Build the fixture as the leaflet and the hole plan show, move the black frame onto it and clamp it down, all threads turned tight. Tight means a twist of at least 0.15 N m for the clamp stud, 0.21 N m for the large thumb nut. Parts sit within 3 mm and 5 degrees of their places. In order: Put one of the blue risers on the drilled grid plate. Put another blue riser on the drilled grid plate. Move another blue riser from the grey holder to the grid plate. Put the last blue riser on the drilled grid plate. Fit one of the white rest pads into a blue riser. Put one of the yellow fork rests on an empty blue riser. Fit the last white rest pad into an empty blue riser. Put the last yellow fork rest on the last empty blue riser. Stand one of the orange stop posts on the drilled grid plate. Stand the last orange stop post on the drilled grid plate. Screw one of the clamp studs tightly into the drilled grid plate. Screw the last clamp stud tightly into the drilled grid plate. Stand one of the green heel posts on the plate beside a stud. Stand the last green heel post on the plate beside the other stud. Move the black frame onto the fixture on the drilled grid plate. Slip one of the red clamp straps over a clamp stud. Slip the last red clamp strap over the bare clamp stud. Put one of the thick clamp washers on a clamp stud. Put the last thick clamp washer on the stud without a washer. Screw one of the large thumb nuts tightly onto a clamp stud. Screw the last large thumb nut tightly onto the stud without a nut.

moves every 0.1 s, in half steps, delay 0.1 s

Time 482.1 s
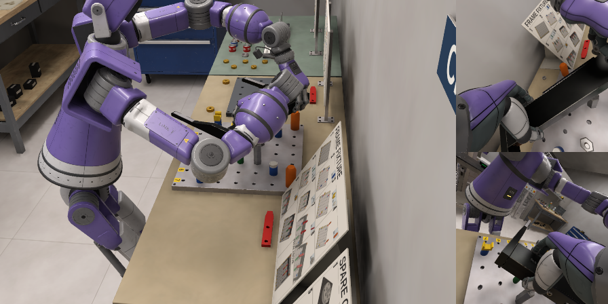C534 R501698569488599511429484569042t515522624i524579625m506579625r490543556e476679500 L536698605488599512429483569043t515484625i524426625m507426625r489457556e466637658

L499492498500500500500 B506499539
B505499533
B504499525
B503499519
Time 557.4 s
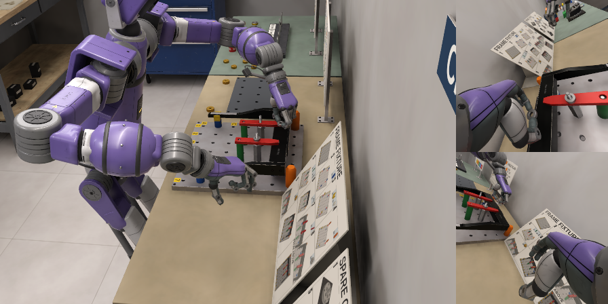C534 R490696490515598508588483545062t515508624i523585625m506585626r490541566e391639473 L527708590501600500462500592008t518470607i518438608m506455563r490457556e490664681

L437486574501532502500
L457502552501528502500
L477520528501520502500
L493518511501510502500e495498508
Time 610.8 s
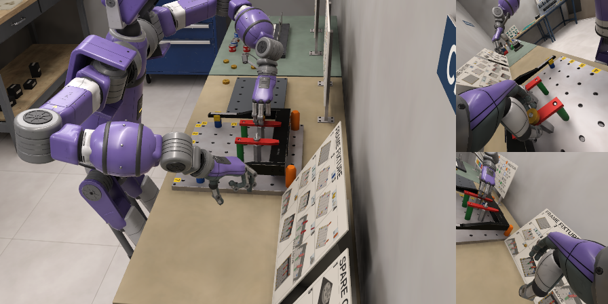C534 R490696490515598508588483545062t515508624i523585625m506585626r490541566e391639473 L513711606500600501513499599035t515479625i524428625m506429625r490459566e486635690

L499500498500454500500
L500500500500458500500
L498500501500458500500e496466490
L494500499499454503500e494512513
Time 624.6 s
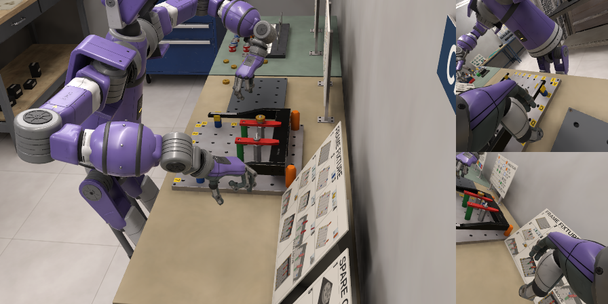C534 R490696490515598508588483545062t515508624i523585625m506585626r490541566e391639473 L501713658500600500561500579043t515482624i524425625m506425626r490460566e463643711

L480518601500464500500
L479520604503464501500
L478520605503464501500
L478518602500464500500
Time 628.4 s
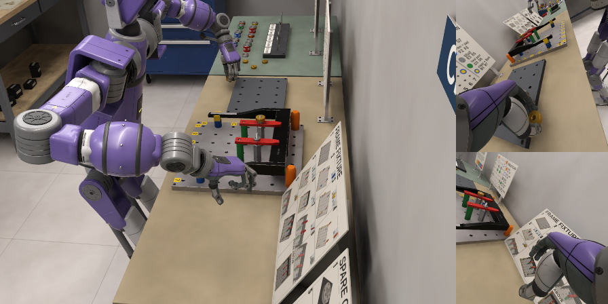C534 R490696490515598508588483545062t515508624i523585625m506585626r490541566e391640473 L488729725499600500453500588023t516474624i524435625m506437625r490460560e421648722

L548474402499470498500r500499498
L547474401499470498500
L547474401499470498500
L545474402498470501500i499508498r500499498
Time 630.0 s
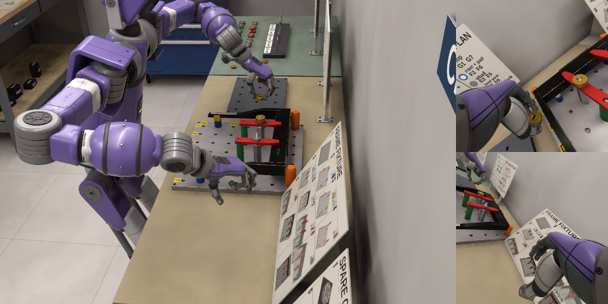C534 R490696490515599508588483545062t515508624i523585625m506585626r490541566e391640473 L515707637500600500402500518023t515474625i524436625m506437625r490458556e463650712

L485476394500470500500e614506388
L484476393500470500500e605494372
L484476393501472502500e590492360
L483476391501472502500e573482355
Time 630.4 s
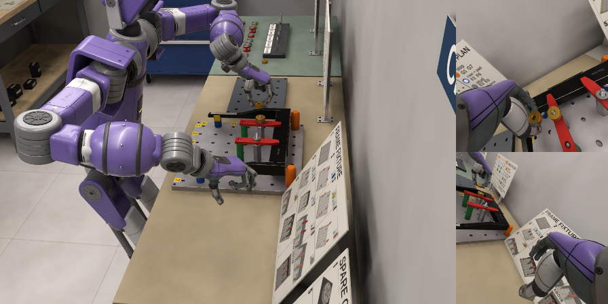C534 R491696490515599508588483545062t515508624i523585625m506585626r490541566e391640473 L512702613500600499400500495023t515474625i524436625m506437625r490458556e488651688

L482476394500472500500e554458354
L483478396500472500500e536438356
L485492406500474500500e518442369
L487508421500478500500e503456390
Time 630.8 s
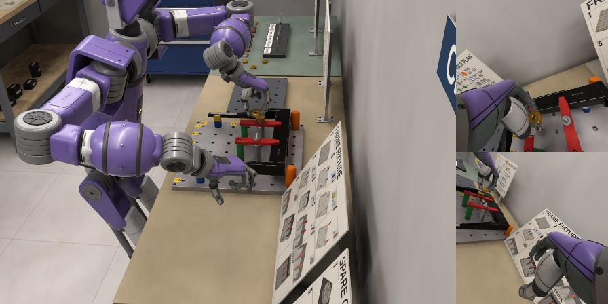C534 R491696490515599508588483545062t515508624i523585625m506585626r490541566e391640473 L509696590500600500403500474023t515474625i524436625m506437625r490458556e501643656

L493532455500488500500e499480433
L497548483e499504472
L498536501
hold
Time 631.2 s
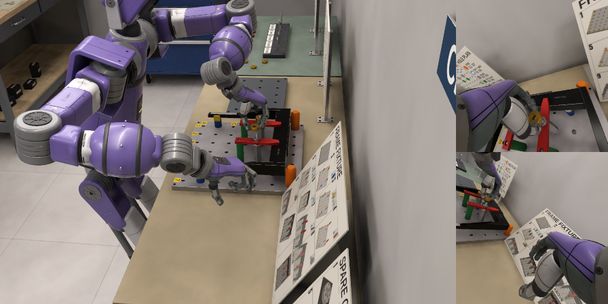C534 R490696490515599508588483545062t515508624i523585625m506585626r490541566e391640473 L507703578500600501407500464023t515474625i524436625m506437625r490458556e501638640

hold
hold
L507502500
L514504503
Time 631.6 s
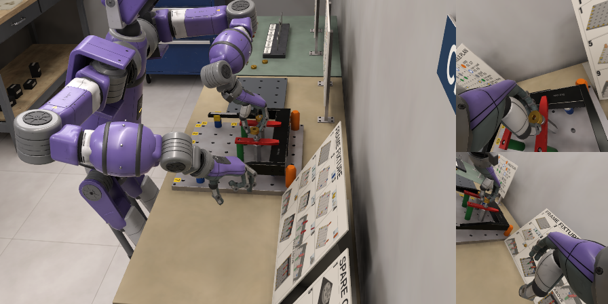C534 R490696490515598508588483545062t515508624i523585625m506585626r490541566e391640473 L507704579500600500407500464023t515474625i524436625m506437625r490458556e501639640

L511510503
L504514500
L500518500
L498518501
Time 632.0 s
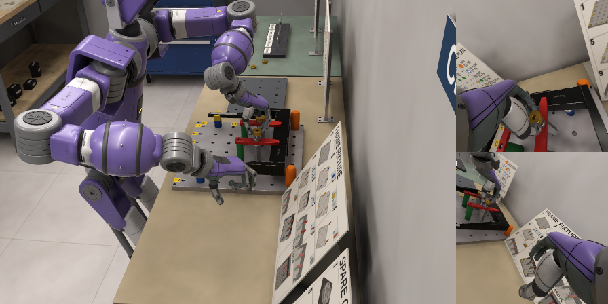C534 R491696490515598508588483545062t515508624i523585625m506585626r490541566e391640473 L509706579500600500407500464023t515474625i524436625m506437625r490458556e501640641

L498512501
hold
hold
L500502500500504500500t501482495i498510497m500508497r500499500
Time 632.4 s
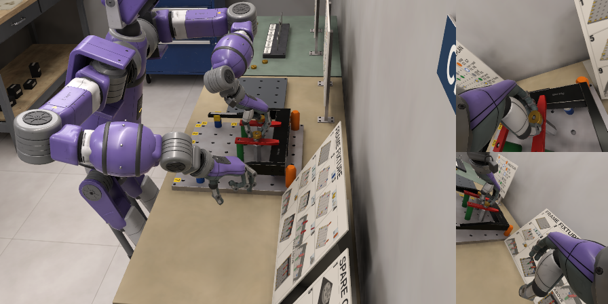C534 R490696490515598508588483545062t515508624i523585625m506585626r490541566e391640473 L509708579500600500407500464023t515474625i524436625m506437625r490458556e502641641

L499502498500514500500t502472490i497515495m500513495r500499501
L499502498500548500500t502468488i497517494m500515494
L498502501500584500500t502467487m500516493e498476569
L498502501500602500500r500500499
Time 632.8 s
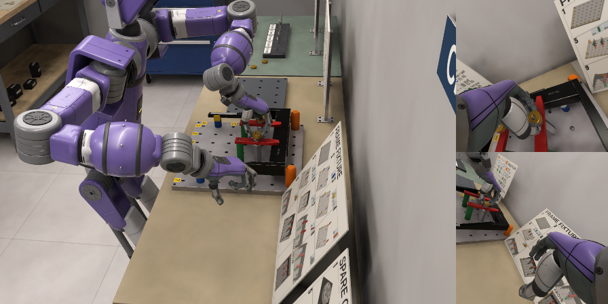C534 R490696490515598508588483545062t515508624i523585625m506585626r490541566e391640473 L509708579500600500401500488022t515473624i523436625m506437625r490457556e502640644

L498502501501606502500i498517494e486480600
L498502501499604503500e480480590
L498502501498604501500
L497502502498592501500
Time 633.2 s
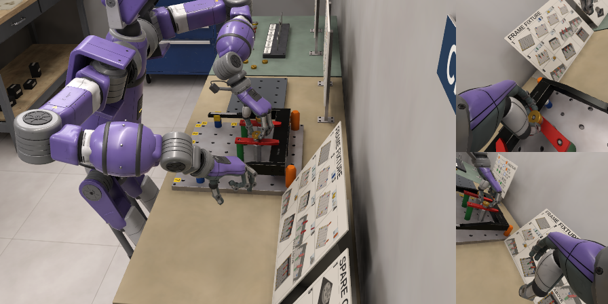C534 R491696490515598508588483545062t515508624i523585625m506585626r490541566e390640473 L509708579500600501421500561022t515473624i525436625m507436625r490457555e499635663

L497502502499584503500e485456521
L497502502501574502500t504469488e490438487
L498502504500560500500
L499502503498550501500e500490496
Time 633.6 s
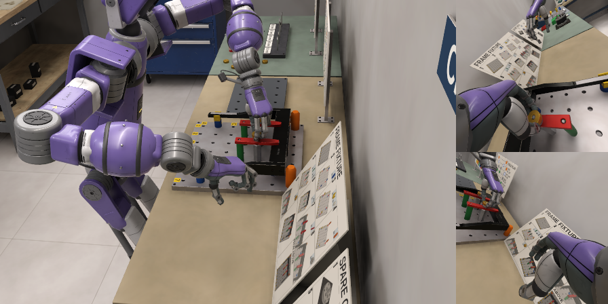C534 R491696490515598508588483545062t515508624i523585625m506585626r490541566e391640473 L509708579500600501470499595022t514472624i525436625m507436625r490457555e496626668

L499502503500546500500e506538513
L499502503500548500500
L499502503501560502500
L499502503501572502500t505469488i496518493m498518492
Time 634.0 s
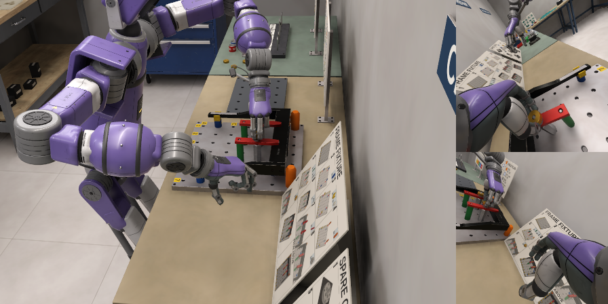C534 R490696490515598508588483545062t515508624i523585625m506585626r490541566e390640473 L509708579501600500506500600022t515472624i525436625m507436625r490457555e496631669

L499502503501582502500e513558468
L499502503501594502500
L499502503501600502500e519532423
L499502503501606502500
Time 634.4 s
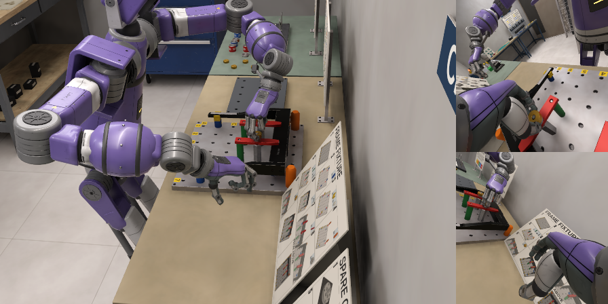C534 R490696490515598508588483545062t515508624i523585625m506585626r490541566e390640473 L509708579500600500565500576021t517472624i523435625m505437625r490457555e499644663

L499500503502606499500e511512399
L502500503502606499500
L502500503502608499500e497500399
L501500502502606499500
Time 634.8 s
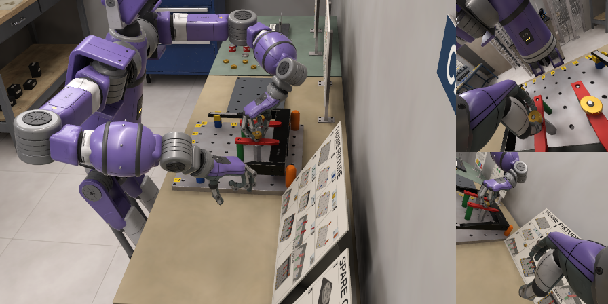C534 R490696490515598508588483545062t515508624i523585625m506585626r490541566e390640473 L508708579500600499600500507021t517473624i523435625m505437625r490457555e502648643

L501500502502590499500e491490428
L501500502502552499500t501469488m501516493
hold
hold
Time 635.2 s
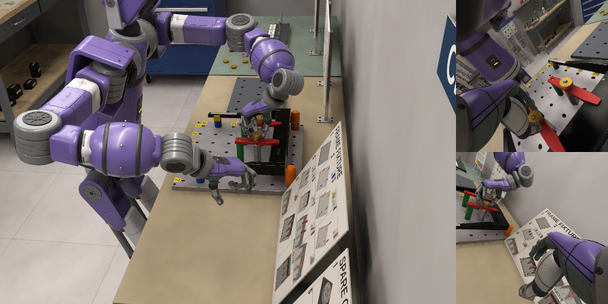C534 R490696490515598508588483545062t515508624i523585625m506585626r490541566e391640473 L508708579500600500590500455022t516473624i523436625m505437625r490457555e500647629

hold
L504506502t501479493i499512496m500511495
L504510502t501495499i500503499m500503499
L504510502500498500500t501501500i500499500m499500500
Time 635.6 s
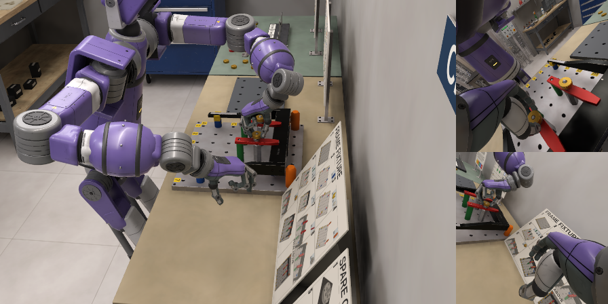C534 R490696490516598508588483545062t515508624i523585625m506585626r490541566e391640473 L508709579500600500589500455022t514473624i524436625m506436625r490457555e500647628

L503510501t501501500i499498500m500499500
L503508501500494500500t501502500i499498500m500499500
L502504499500484500500t501502500i500497500m500499500
L500502500500450500500t500505500i500494500m500494499r500501503
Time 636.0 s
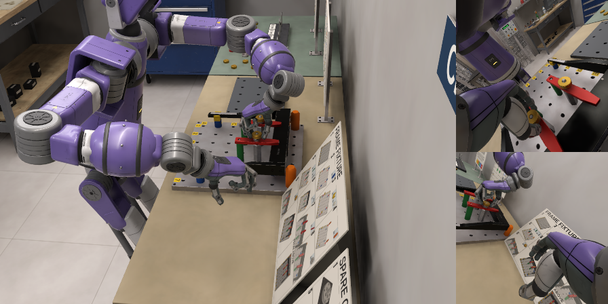C534 R491696490515598508588483545062t515508624i523585625m506585626r490541566e391640473 L509710579500600500591500458027t515475624i523433625m506433626r490457555e500647628

L500500500499412498500t500504500i500494500m501494499r500502506e510504566
L501500502499396498500t500502500i500497500r500503507
L500498500498392501500m501499500r500502506e503496601
L497500499498390501500t500499500i501501500r500501505
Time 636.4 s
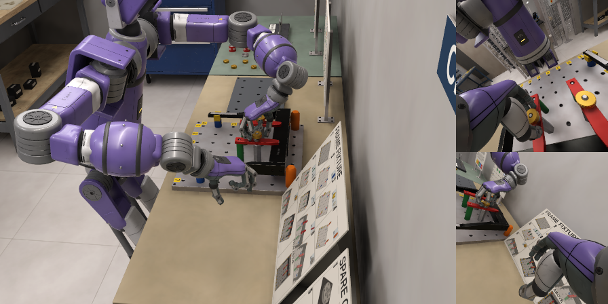C534 R491696490515598508588483545062t515508624i523585625m506585626r490541566e391640473 L509710579501600501598499519037t515479624i523428625m506427625r490460562e501648641

L498498501498390501500m500501500e490486607
L500496500497392502500
L500498500497394499500e480464583
L497498499497408499500e482446555
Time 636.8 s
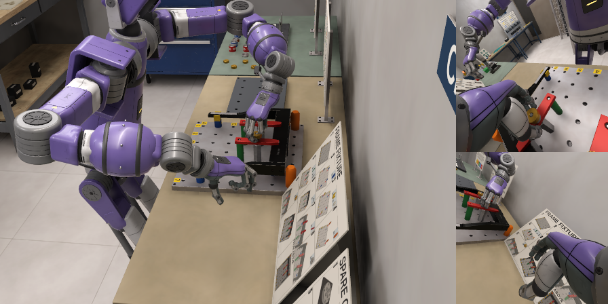C534 R490696490515598508588483545062t515508624i523585625m506585626r490541566e391640473 L509710579500600501553499585035t515478624i524428625m507428625r490460566e500646662

L496498498497422499500e486428527
L499500498498430501500
L500498500498440501500
L498498501498450501500e490434480
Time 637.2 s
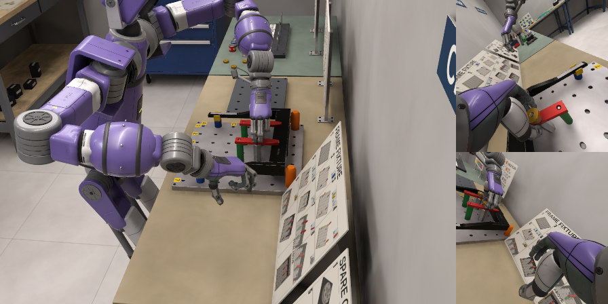C534 R490696490515598508588483545062t515508624i523585625m506585626r490541566e391640473 L509710579500600501498499600035t515478624i524429625m507428625r490460566e497631668

L496498500498456501500e494468490
L496500500498456501500
L500500500500450500500
L502502499502432499500
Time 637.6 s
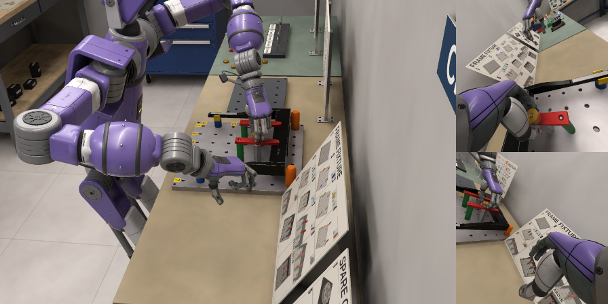C534 R490696490515598508588483545062t515508624i523585625m506585626r490541566e391640473 L508710579499600501464499593035t515478624i524429625m507428625r490460566e495624667

L503498498499414498500e513546487
L501498497499400498500
L501498497499394498500e521526426
L501500497500394500500
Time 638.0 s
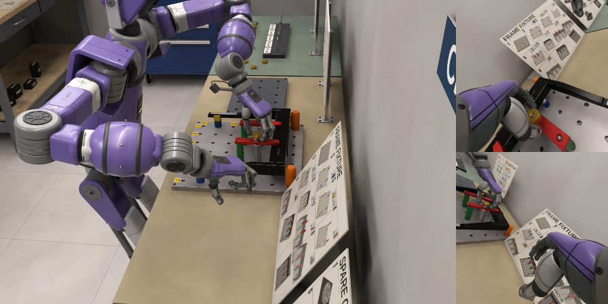C534 R490696490515598508588483545062t515508624i523585625m506585626r490541566e391640473 L508710579499600500415500552035t515478624i524429625m507428625r490460566e498633664

L499500498502394499500e515522402
L500502500502390499500
L500502500503396501500e501526410
L497500499503430501500
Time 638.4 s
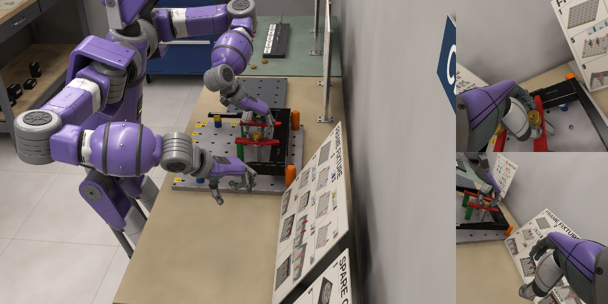C534 R490696490515599508588483545062t515508624i523585625m506585626r490541566e391640473 L509710579500600499403500474035t515478624i524429625m507428625r490460566e502639645

L497500499503472501500
hold
L498500501
Lt500499500i500501500m500502500
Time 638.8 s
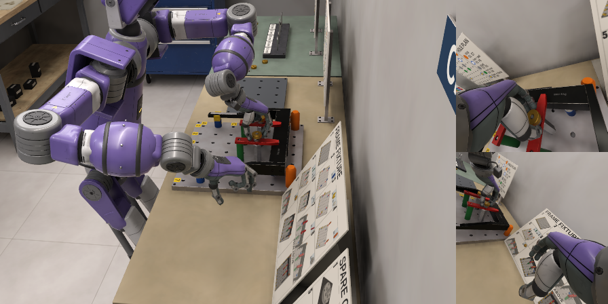C534 R490696490515598508588483545062t515508624i523585625m506585626r490541566e391640473 L509710579500600500411500454035t515478624i524429625m507428625r490460566e501641638

Lt500495500i500504500m500505500
hold
Li500505500m500505500
Lt500501500i500505500m500505500
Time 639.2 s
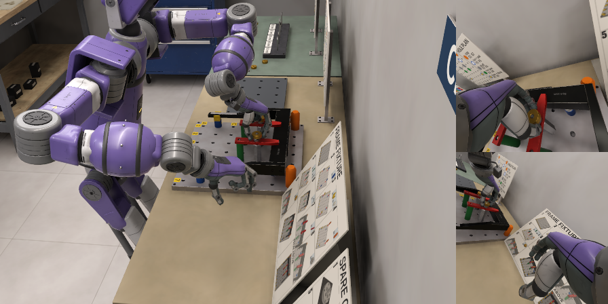C534 R490696490515598508588483545062t515508624i523585625m506585626r490541566e391640473 L508710579500600500411500454028t515475624i524432625m507433625r490460566e501641638

L500500500500504500500m500505500
L500500500500512500500t500496499i499501499m500501499
L500502500500546500500t501483496i499506498m499506497r500499498
L499502498500582500500t502471491i498512496m499511495r500500497e501476563
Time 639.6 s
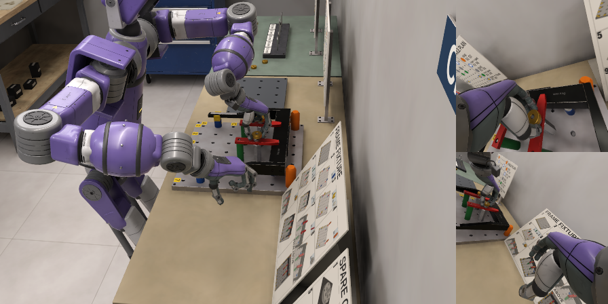C534 R491696490515598508588483545062t515508624i523585625m506585626r490541566e391640473 L509710579500600500408500462026t516475624i524434625m506435625r490460566e501641638

L500500500500602500500t502471490i498514496m499513494
L500498500498606501500t502470489i498515495m500515494r500500497e490476595
L500500500498608501500r500500497
L500500500498608501500m500514494e480478585
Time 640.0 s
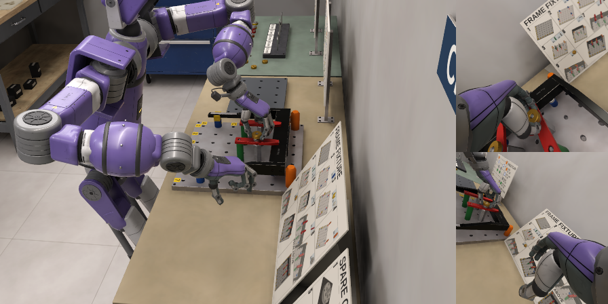C534 R490696490515598508588483545062t515508624i523585625m506585626r490541566e391640473 L508710579500600501406499535022t516472624i524435625m506436625r490460562e501636655

L498500501498602501500r500500497
L497500502498594501500e482460532
L496500500498582501500e486436497
L497500499498560501500r500499498
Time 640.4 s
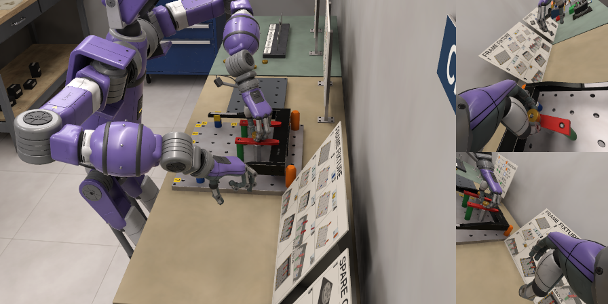C534 R491696490515598508588483545062t515508624i523585625m506585626r490541566e391640473 L508710579500600501455499589022t515471624i524435625m506435625r490460559e496629668

L498498501498546501500e493454474
L500498500500540500500e501500497
L499500498500540500500r500499499
L500500500500544500500e510576531
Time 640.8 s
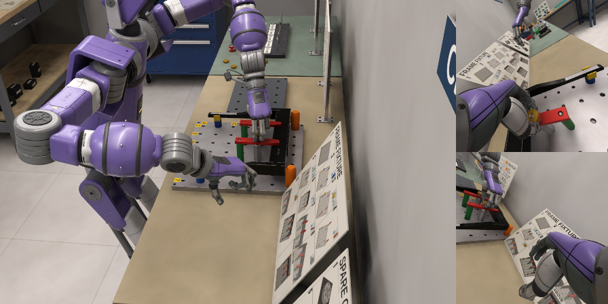C534 R490696490515598508588483545062t515508624i523585625m506585626r490541566e391640473 L508710579501600500489500599022t515472624i524435625m506435625r490459557e495621664

L500500500501558502500
L498500501501570502500r500499499
L498500501500578500500
L498500501500594500500e516548450
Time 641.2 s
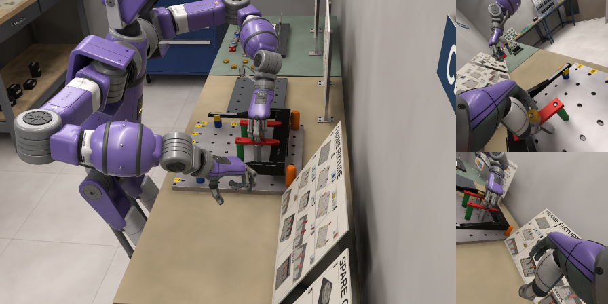C534 R491696490515598508588483545062t515508624i523585625m506585626r490541566e391640473 L508710579500600501533499594022t515471624i524435625m506435625r490457556e498638668

L498500501500602500500
L498498501500606500500e515522409
L498498501500608500500
L498500501502610499500e503502395
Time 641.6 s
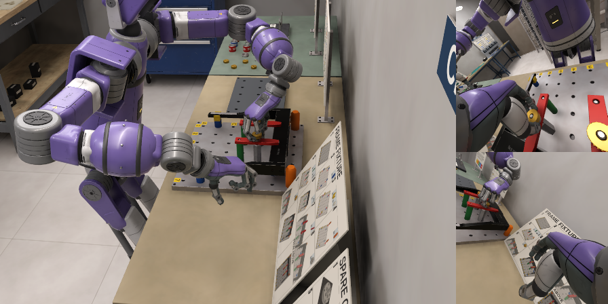C534 R491696490515598508588483545062t515508624i523585625m506585626r490541566e390640473 L509710579500600499589500545022t515472624i524435625m506435625r490457556e501647654

L498500501502606499500
L498498501502608499500e491492409
L499498503503592498500
L499498503502550496500
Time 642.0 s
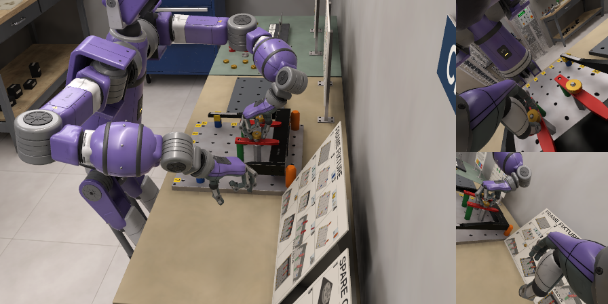C534 R491696490515599508588483545062t515508624i523585625m506585626r490541566e391640473 L508710579499600499595501469022t516472624i524436625m506436625r490457556e501648633

L498498504502516496500
hold
L499498503502500499500
hold
